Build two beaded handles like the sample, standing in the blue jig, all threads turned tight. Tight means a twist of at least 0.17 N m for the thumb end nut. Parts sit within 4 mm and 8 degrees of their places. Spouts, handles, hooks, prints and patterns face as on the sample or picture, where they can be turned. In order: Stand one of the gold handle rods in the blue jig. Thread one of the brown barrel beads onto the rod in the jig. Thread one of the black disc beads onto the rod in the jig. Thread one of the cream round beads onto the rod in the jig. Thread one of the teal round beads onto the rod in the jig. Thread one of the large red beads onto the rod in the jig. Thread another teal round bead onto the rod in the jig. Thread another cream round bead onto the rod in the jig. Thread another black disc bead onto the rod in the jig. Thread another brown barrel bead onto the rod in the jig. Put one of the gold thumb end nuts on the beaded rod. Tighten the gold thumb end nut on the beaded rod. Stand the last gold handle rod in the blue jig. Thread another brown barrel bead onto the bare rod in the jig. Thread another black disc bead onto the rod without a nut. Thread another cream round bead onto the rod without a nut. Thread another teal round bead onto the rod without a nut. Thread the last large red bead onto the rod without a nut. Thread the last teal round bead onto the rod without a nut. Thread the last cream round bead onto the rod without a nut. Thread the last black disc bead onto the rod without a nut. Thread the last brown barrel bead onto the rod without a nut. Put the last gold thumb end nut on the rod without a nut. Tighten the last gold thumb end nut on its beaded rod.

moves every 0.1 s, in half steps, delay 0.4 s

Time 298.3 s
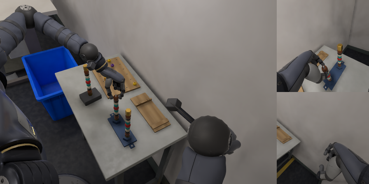C547 R552627316500600500579500561021t516522606i517573607m506544574r490540566l478539559e506607230 L484674403503592462400501496015t515473625i515433626m507455563r490459556l478459551e389614457

L473534593516510499500m500500502r500501505
L472544591517512500500m499500502r500500504l500500503e466516503
L474544592517514500500m499500502r500500504e473514500
L474544592517512500500l500500502e478516499
L472546591517512500500m500500502e481520499
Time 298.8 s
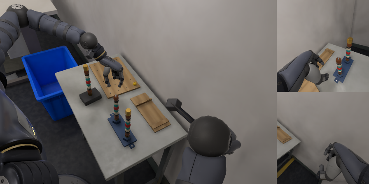C547 R552627316500600500579500561021t516522606i517573607m506544574r490540566l478539559e506607230 L480675423501595470400502501020t515477625i515429626m507456571r490460562l479461556e379616458

L471544592517512497500e481518499
L471544592517512497500m500501501
L471544592518512498500
L472546591517512500500m500500501
L475554580516512499500
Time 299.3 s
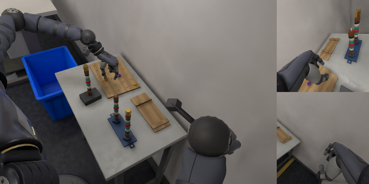C547 R552627316500600500579500561021t516522606i517573607m506544574r490540566l478539559e506607230 L473687448500599484401502513020t515477625i515429626m506456573r490460566l478461559e372620458

L480560567513510499500
L488554541510506500500
L496540517
L499520502
hold
